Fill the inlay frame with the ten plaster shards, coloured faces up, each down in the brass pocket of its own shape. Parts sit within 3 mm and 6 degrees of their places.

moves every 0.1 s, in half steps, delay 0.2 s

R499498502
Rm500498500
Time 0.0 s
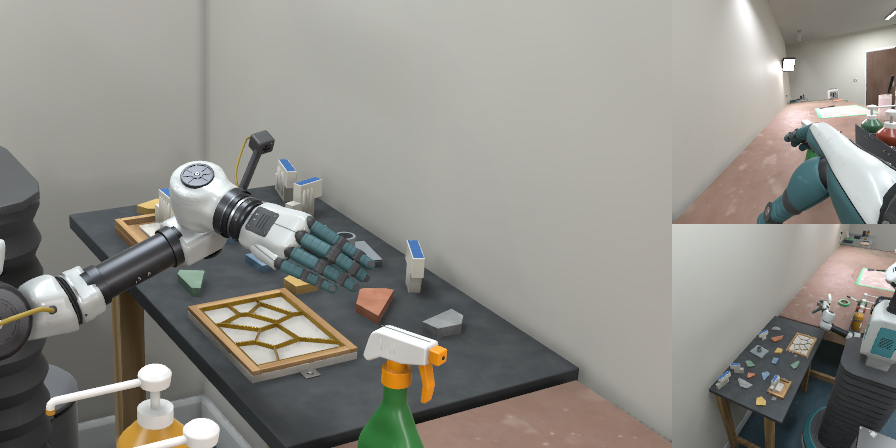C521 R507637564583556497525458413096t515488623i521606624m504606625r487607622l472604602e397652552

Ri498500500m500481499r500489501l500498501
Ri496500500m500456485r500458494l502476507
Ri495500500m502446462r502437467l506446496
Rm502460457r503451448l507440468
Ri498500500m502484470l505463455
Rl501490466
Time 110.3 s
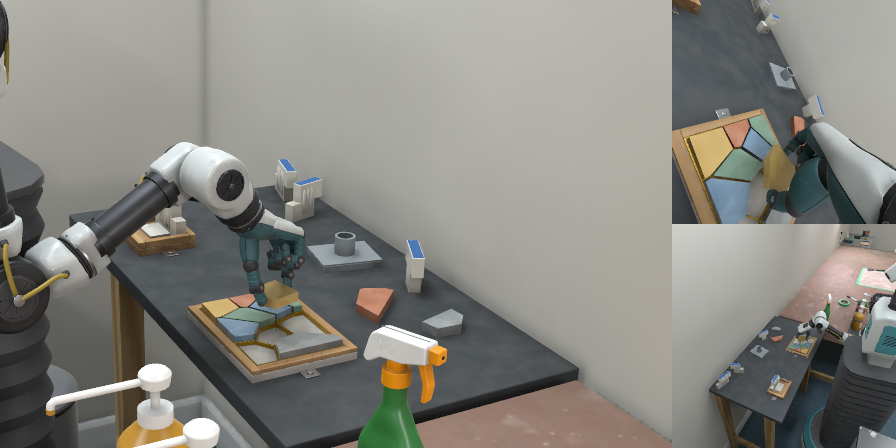C521 R482671618518598488556500583032t514514624i515578625m507545564r490542557l478541552e397651568

hold
hold
R498500498 B500500500
R498504494
R497514488500502500500
R497522486500504498500
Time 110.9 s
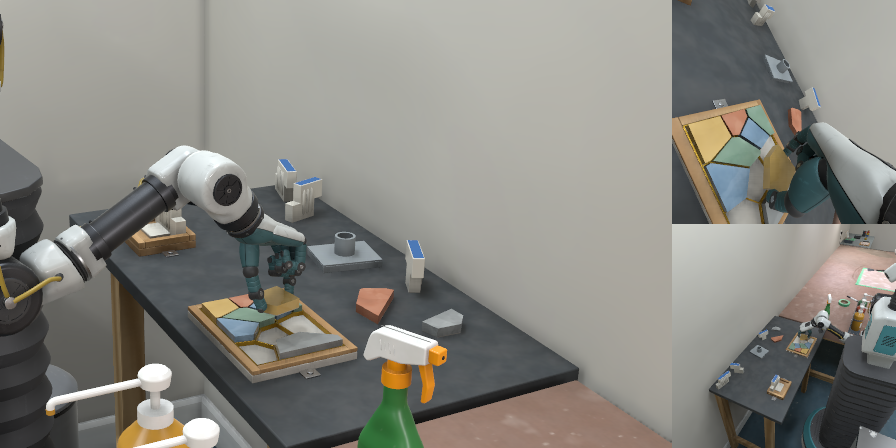C521 R483672615518598487558500582032t514514624i515578625m507545564r490542557l478541552e396651566

R497524488
R498518494
R500508500
Rt502508500
R498498502
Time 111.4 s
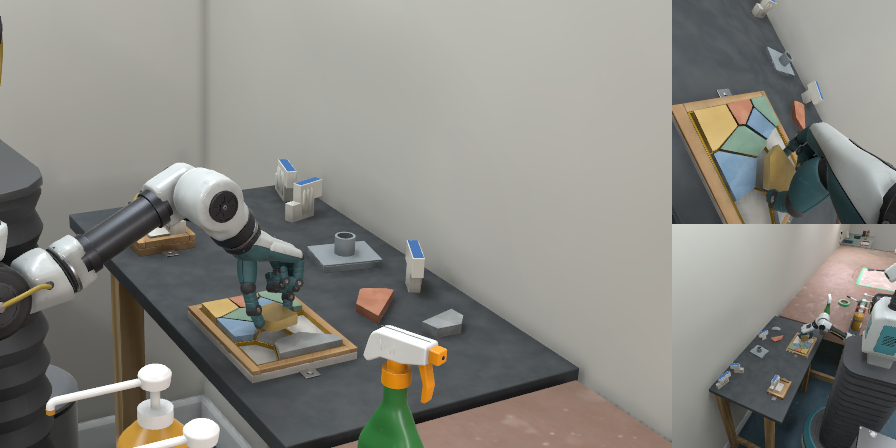C521 R482677612518597487559499581032t514514624i515578625m507545564r490542557l478541552e394651563

hold
hold
R500502504500498502500
R500508506502496504500
R502510506t499508499
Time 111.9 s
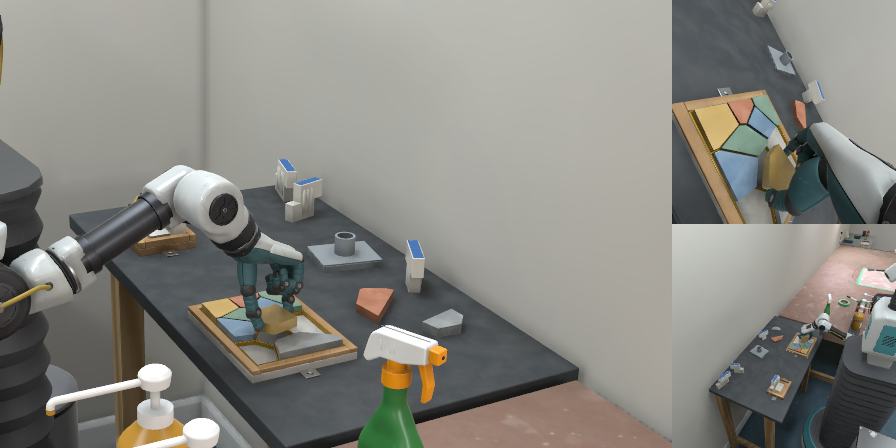C521 R482677612518597487559499581032t516514625i515578625m507545564r490542557l478541552e394651563

R500510504
R500510502
R498510502
R498510502
R498510502
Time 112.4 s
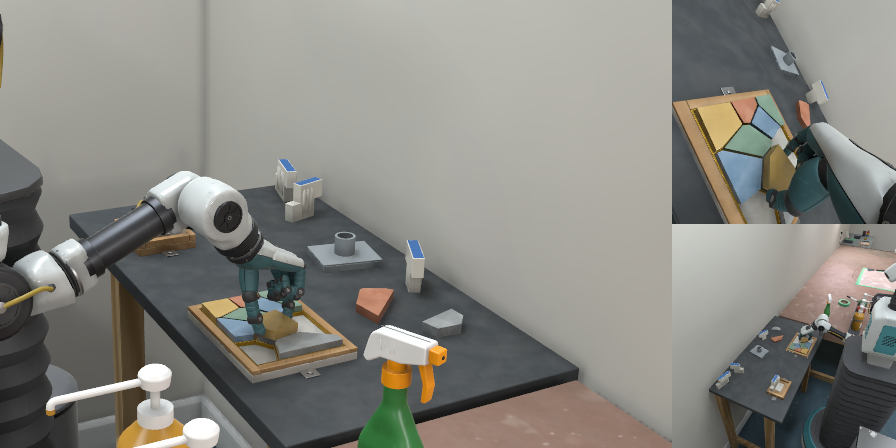C521 R483680613517598488558500582032t515514625i515578625m507545564r490542557l478541552e394650562

R498508502
R498506502
hold
R498500502
hold
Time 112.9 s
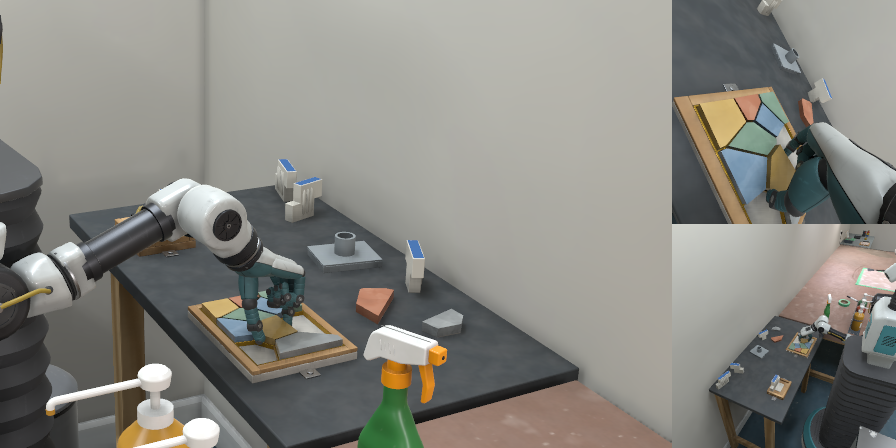C521 R483683613517598488558500582032t514514624i514578625m507545564r490542557l478541552e393651562

hold
Rt501504500i501496500
R500498502t501500500i500499500
R500496502t500498500i500502500
R498492502t500496500i500504500
R498482502t500493500i500508500m500499502r500500502l500500502
R500474502t500495500m500499505
R508468506504504506500m500500506r500498506l501497503
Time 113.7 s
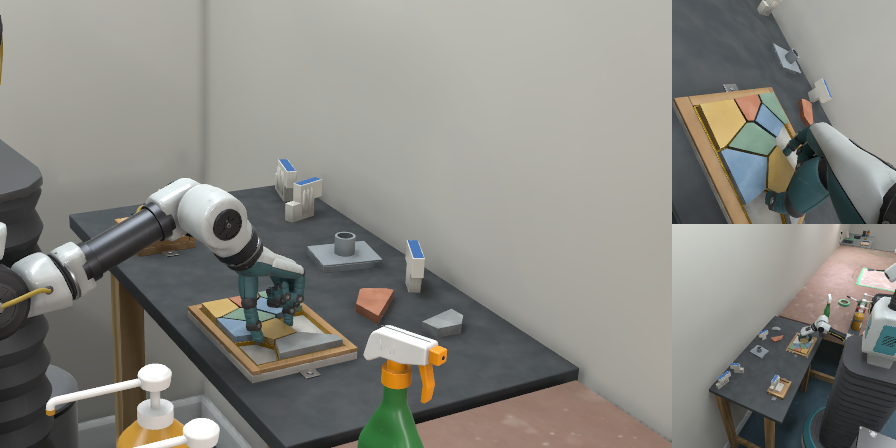C521 R482681613517598488558500582039t515509625i514583625m507544565r490542558l478541552e394650562

R517466515511512515500i501501500m500500506l501498503
R534462528522524527500i501500500m500500505r500500504l500500502
R548466537534536538500t500501500r500500502l500500502
R563476550547548543500r500500502
R570490559555556544500l501499503
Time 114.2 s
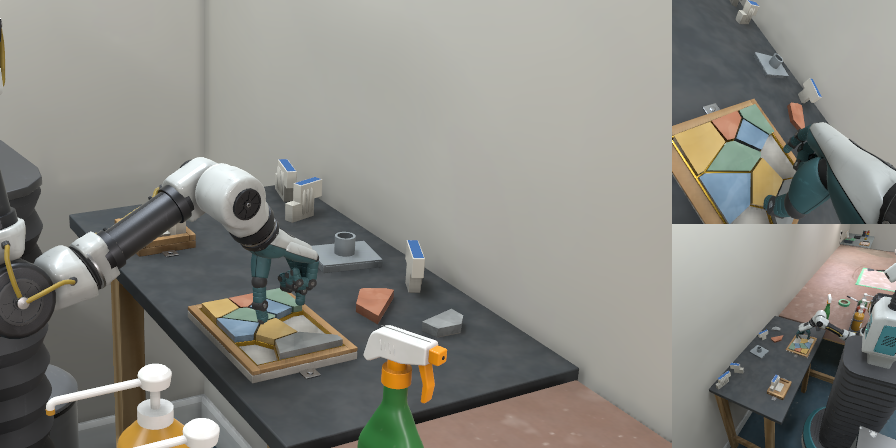C521 R488674618499600501569500572043t515507625i515586625m507544573r490541564l478540557e406648562

R572498563554560535500r500500502l501500502
R570500565547562525500r500500501
R566498568535564512500
R566500570524564506500
R562502570510562501500
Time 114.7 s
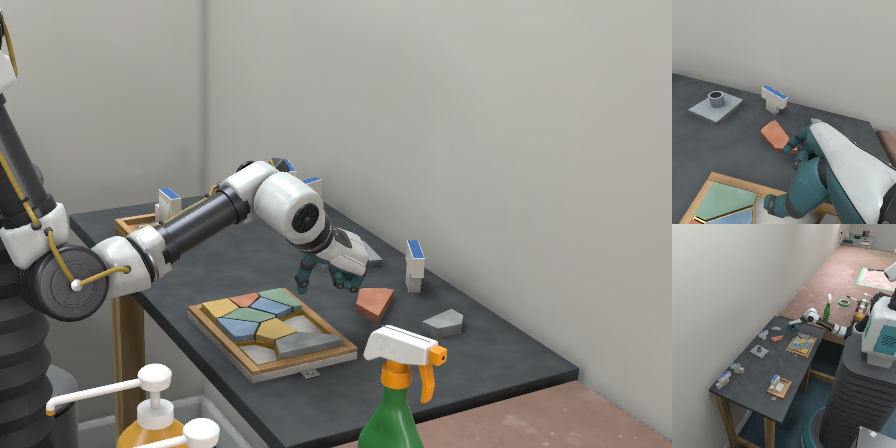C521 R505673635486587547596501528043t515507625i515587625m507544574r490540566l479539559e417645571

R556506568500558498500
R543512557494546498500
R531520542492532498500
R516522525494520498500
R505516512
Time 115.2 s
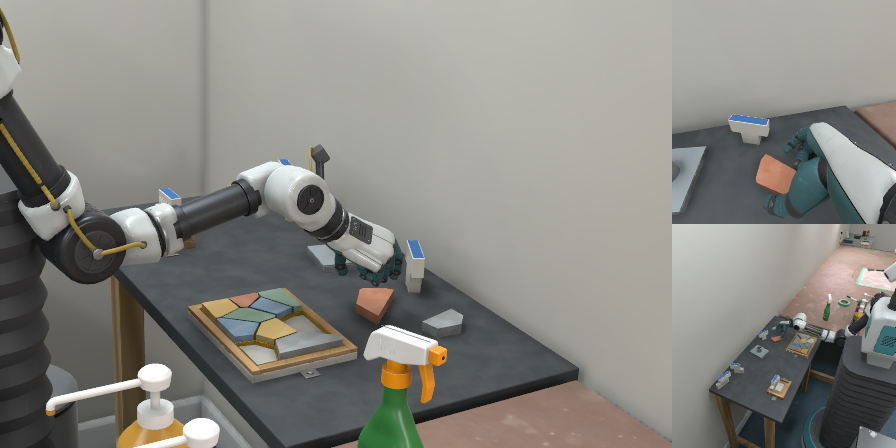C521 R520676649507586551599501486043t515507625i515587625m507544574r490540566l479539559e419641594

R498508504
R498500502
hold
hold
hold
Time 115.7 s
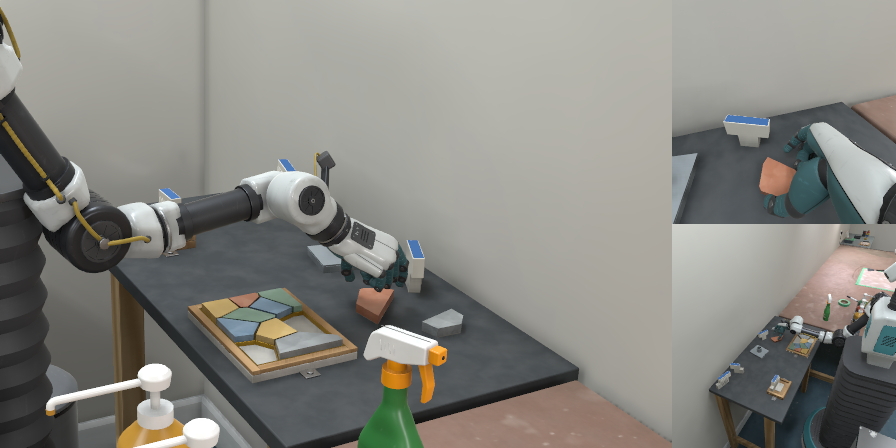C521 R521679651509587549598500482043t515507625i515587625m507544574r490540566l479539559e419640597

hold
hold
R496494498
R496494498500502500500
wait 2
R494506494
R493514488
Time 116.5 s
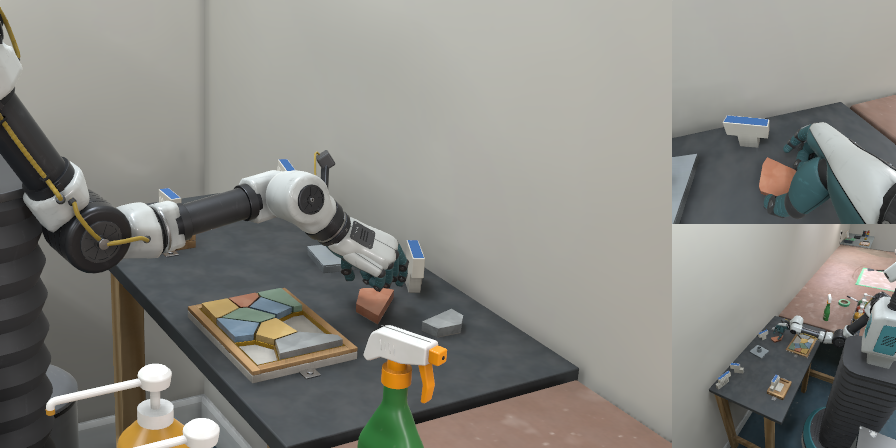C521 R521678651509587549598500481043t515507625i515587625m507544574r490540566l479539559e419641597

R493520488500502500500
R495520492
R496520496
R498520500
R498516502
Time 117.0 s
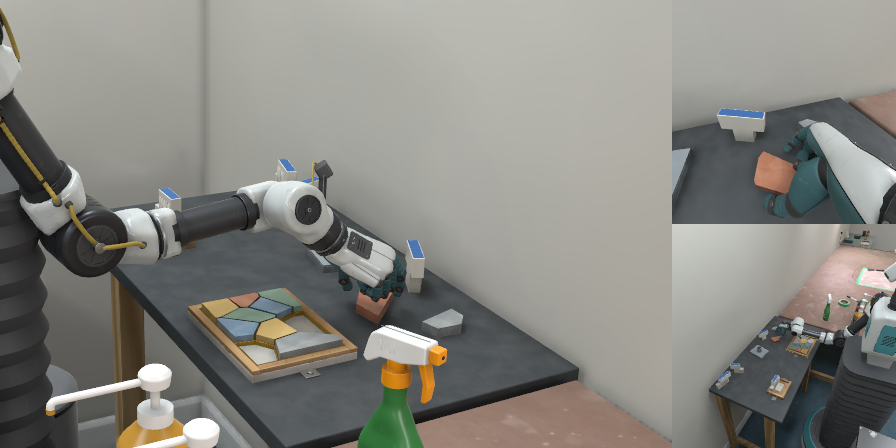C521 R520683648510587549598500480043t515507625i515587625m507544574r490540566l479539559e418642595

R498508502
hold
hold
hold
Rt500504500i500494500
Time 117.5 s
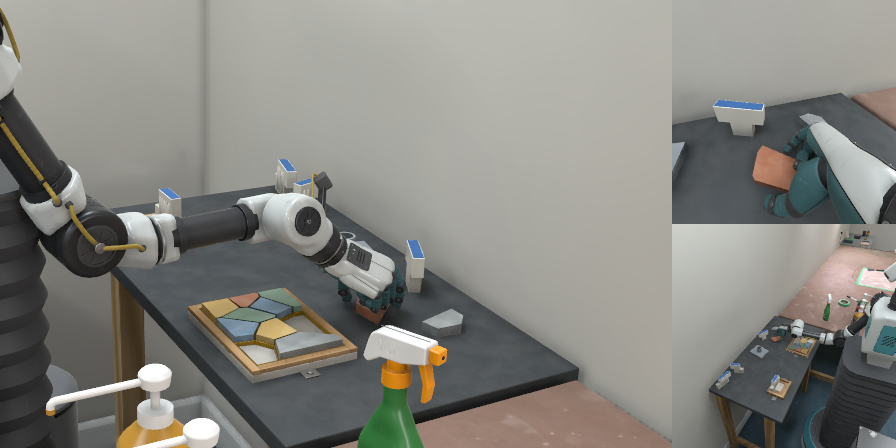C521 R520686648510587549598500480043t515507625i515587625m507544574r490540566l479539559e418642595

hold
Ri500494500
Rt500503500i500495500
Rt500503500i500495500
Rt501503500i500495500
Rt501504500i500495500
Rt500504500i500495500
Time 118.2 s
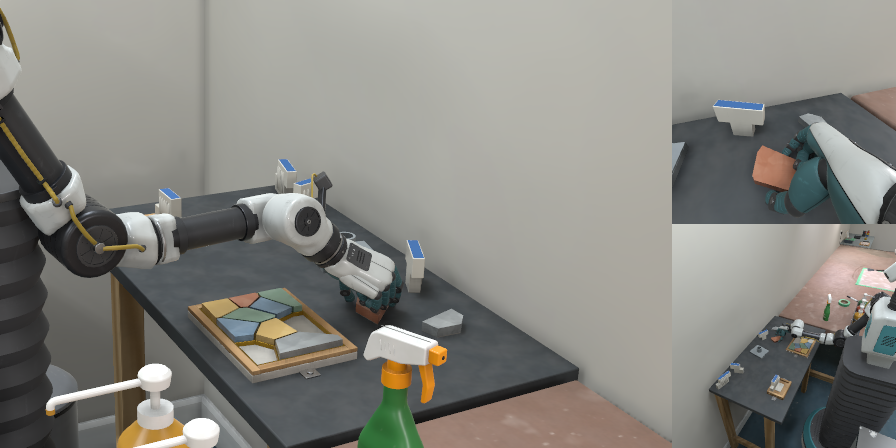C521 R520686648510587549598500480033t515513625i515577625m507544574r490540566l479539559e418642595

Rt500501500i500499500
Rt500505499i500496499m500500499r500500499l500500499
Rt501507499i501493499m500500497r500500497l500500497
Rt500507499
R498492500t500508499i501492499m500500497r500500497l501501497
R498484500m500500497r500500497
R498474500m500500497l501501498
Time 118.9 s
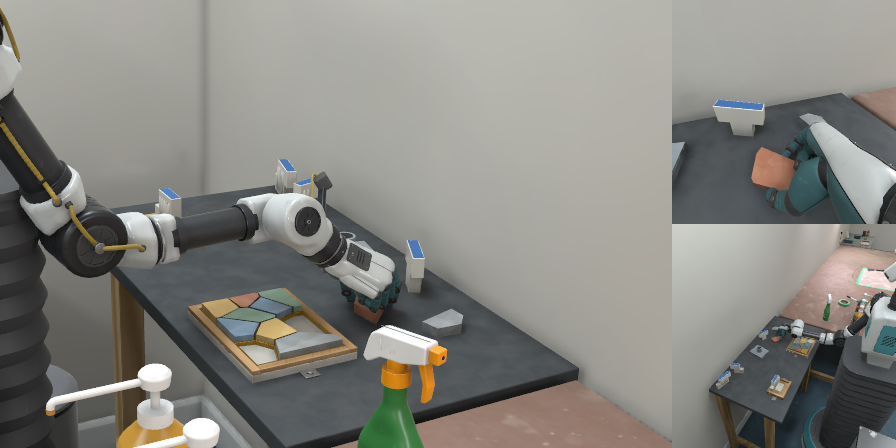C521 R520686648510587549598500480029t515515624i515574625m507544571r490540563l479539556e418642595

R496462500m500500497r500500497l500500498
R496458500
R496462500m500500497r500501498l500501498
R498472500
hold
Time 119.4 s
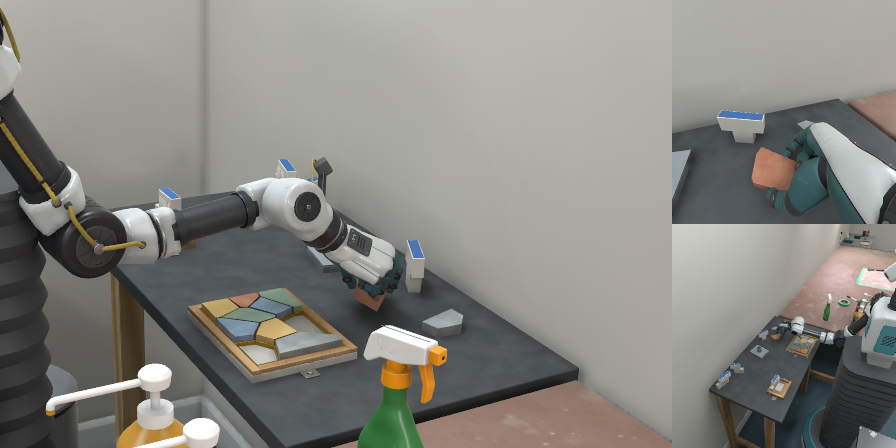C521 R520679648510587549598500480029t515516624i515574625m507544566r490541559l479540553e418642595

Rt501507500m500501499r500501499
hold
hold
R490486493500494500500
R483476483500486500500
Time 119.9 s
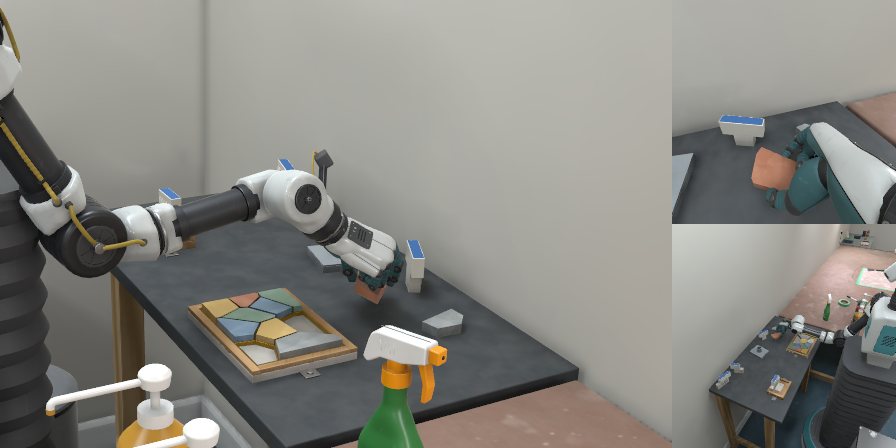C521 R520677648510587549598500480029t515515625i515574625m507545564r490542558l479541552e418642595

R468472466498472500500
R455476449498460500500
R440482432500446498500
R431490421500436498500
R427496421500434500500
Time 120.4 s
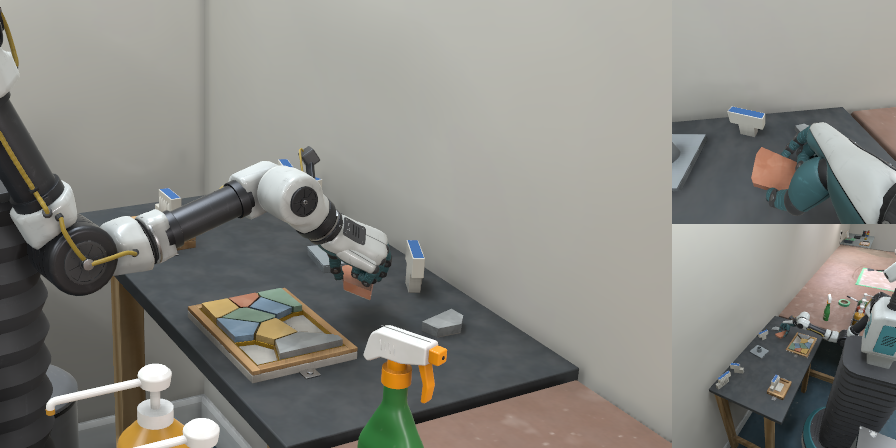C521 R511673638497587549600500506029t515515625i515574625m507545564r490542558l479541552e416646580

R430500427500436500500
R442508442500448500500
R456514459500462502500
R475516476500478502500
R489514489500488500500
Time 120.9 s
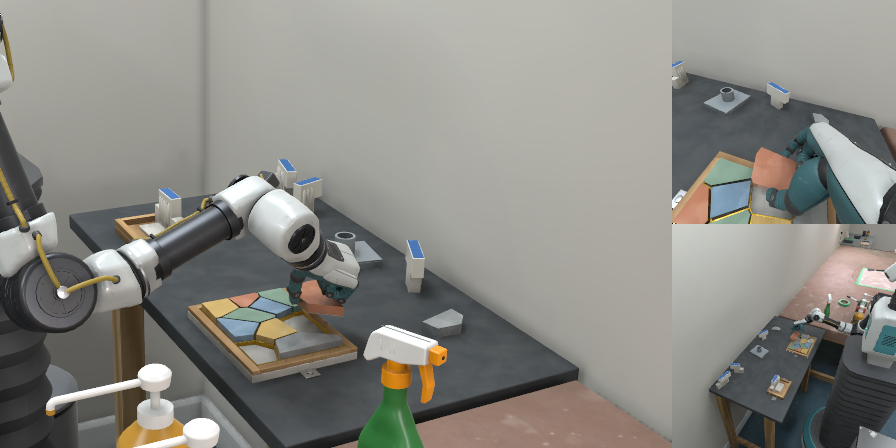C521 R495675622475587542586499551029t515515625i515574625m507545564r490542558l479541552e417642550

R496508498
hold
hold
hold
hold
hold
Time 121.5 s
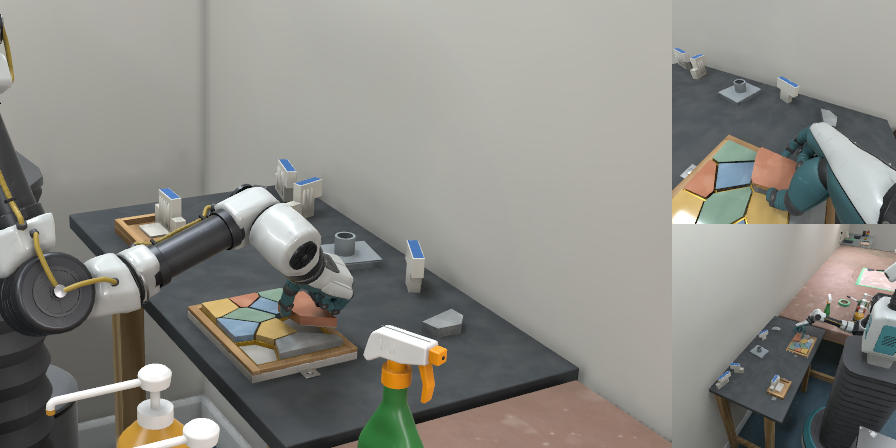C521 R494677620473587541583499556029t515515625i515574625m507545564r490542558l479541552e417642547

hold
hold
R500498502
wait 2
R498496502
R498498502
R496504502498500502500
R496512502496500506500
R500514504491500509500
R504510504491500511500
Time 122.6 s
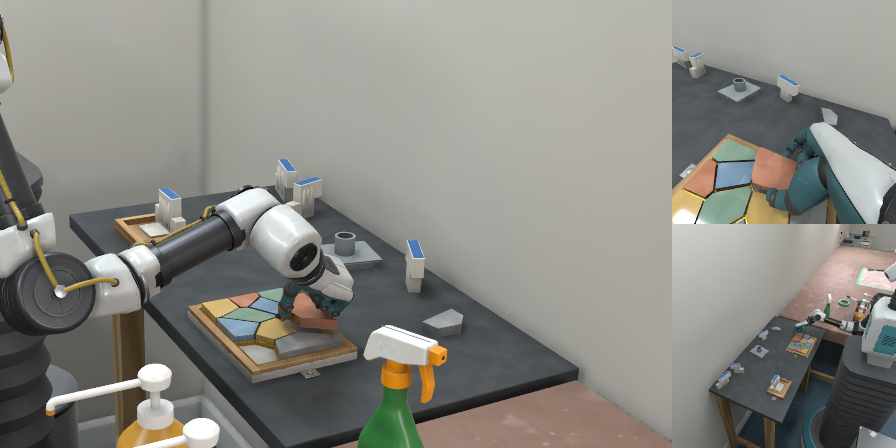C521 R494679620472587540583502556029t515515625i515574625m507545564r490542558l479541552e417642549

R504506504491500513500
R502504504491500511500
R500502502491500509500
R500500502494500508500
hold
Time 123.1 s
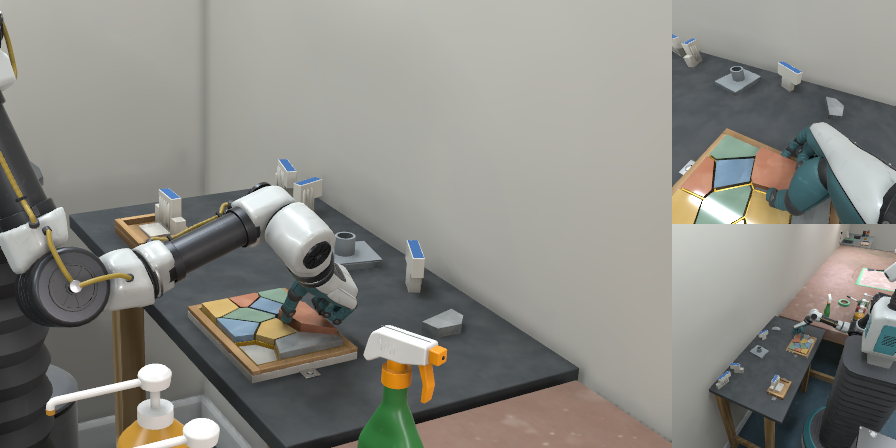C521 R494681621463587533582514555029t515515625i515574625m507545564r490542558l479541552e421642555

R498498502
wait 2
Rt501504500i500496500
R498496500t500499500i500499500
R498494500t500498500i500502500
R498492502t500496500i500504500
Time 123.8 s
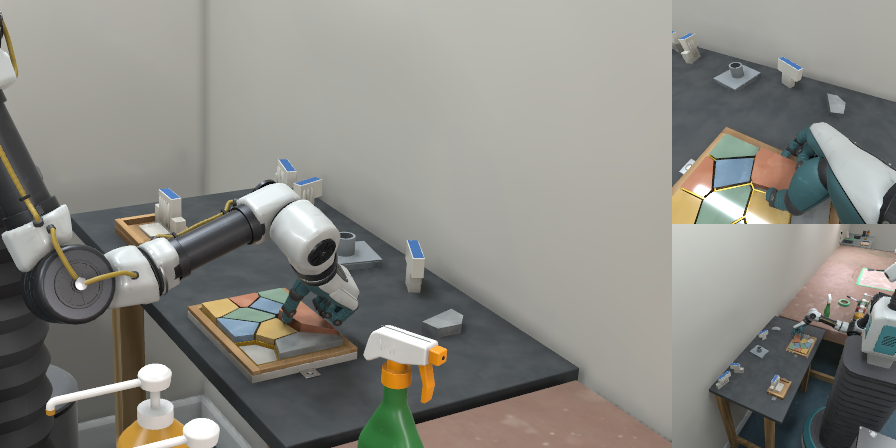C521 R494681621461586532582516555030t515514625i515574625m507545564r490542558l479541552e421642556

R498482502502500496500t500494500i500509500m500499503r500500502l500500502
R500472502504502494500t500497500i500507500m500499505r500498503l500499502
R504470500504506494500m500499507r500497504l501497503
R514470503502514498500m500500506r500498504l501498503
R530472506504528498500t500501500m500500504r500500502l500499503
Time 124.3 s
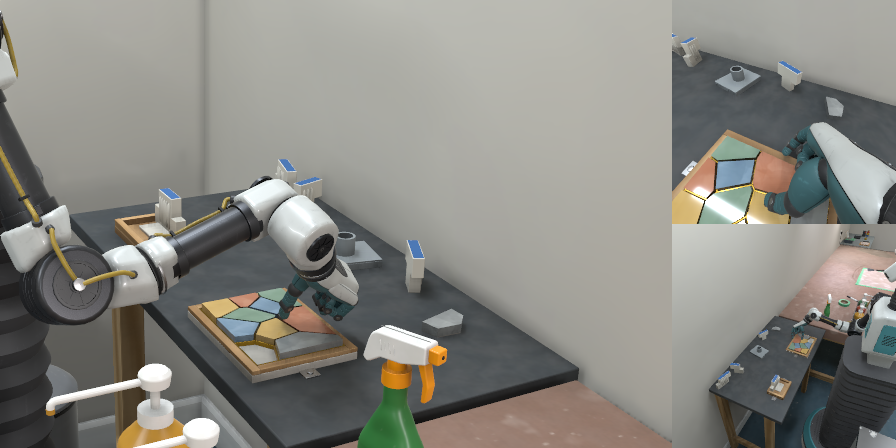C521 R495678621464587534583513554039t515509625i515582625m507544568r490541560l478540554e421642554

R546472509506540498500m500500503r500500502l500500502
R559482512506554498500r500500502l500500502
R569490514506564496500
R573498517508570495500l500500501
R577498517508572495500r500501501l500501501
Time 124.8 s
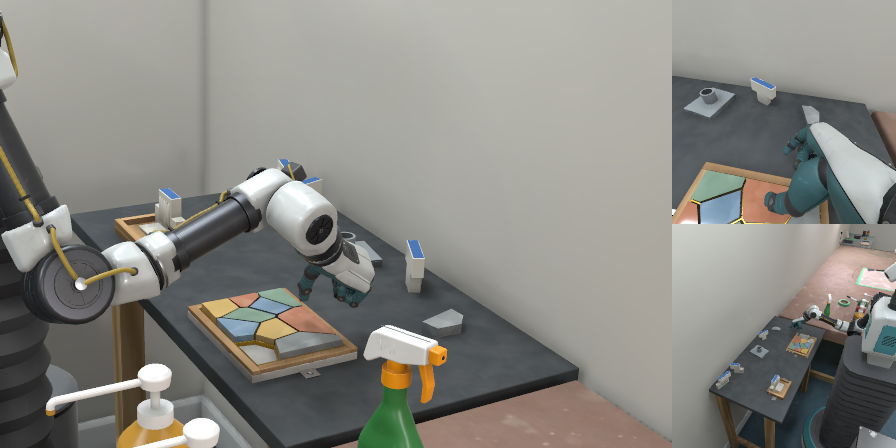C521 R506673623478585547596510526038t515510625i515583625m507543574r490539565l479538558e421643560

R577500517506574492500
R577498519504574492500
R575500521502572492500
R575498523503572490500
R571502522501568490500
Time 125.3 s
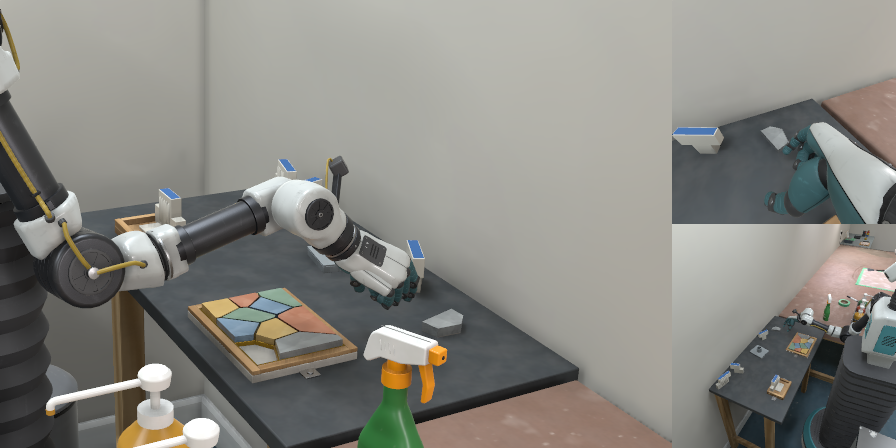C521 R527673627515582555594506465038t515510625i515583625m507543574r490540566l479539559e423642581

R565504520501562490500
R551512517501550492500
R539518512500540494500
R522522507500526496500
R510516505
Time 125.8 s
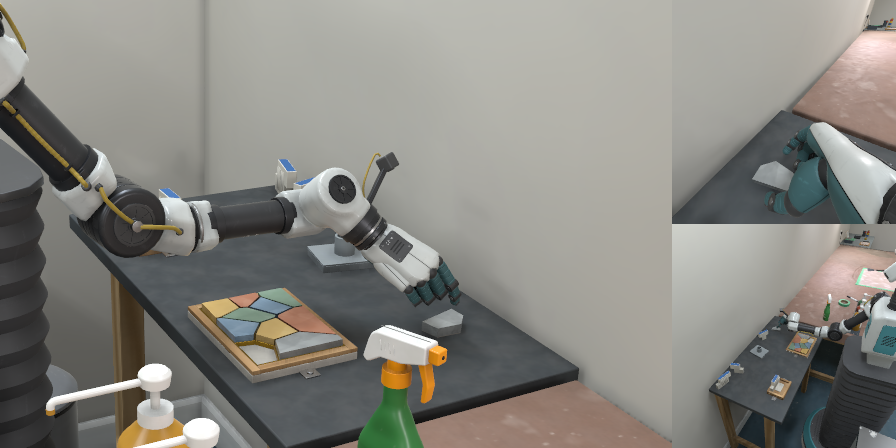C521 R545675631546580540565501424038t515510625i515583625m507543574r490540566l479539559e434630600

R500510500500504498500
R498500500
hold
hold
hold
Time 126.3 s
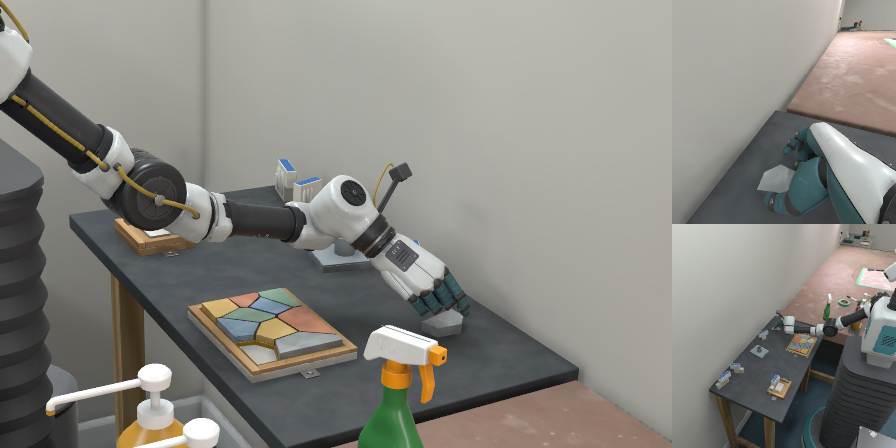C521 R547679632550579536558500419038t515510625i515583625m507543574r490540566l479539559e437627602

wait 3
R496508498500502500500
R494520498500504500500
R496526498
R496524500500502500500
R498518500
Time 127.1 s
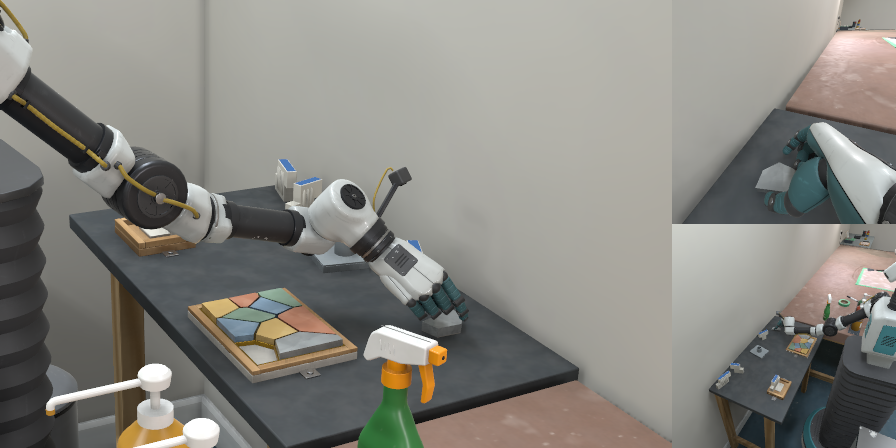C521 R547682631551579535557500418038t515510625i515583625m507543574r490540566l479539559e438626603

R496514500
R496506500
hold
hold
Rt500503500i500495500
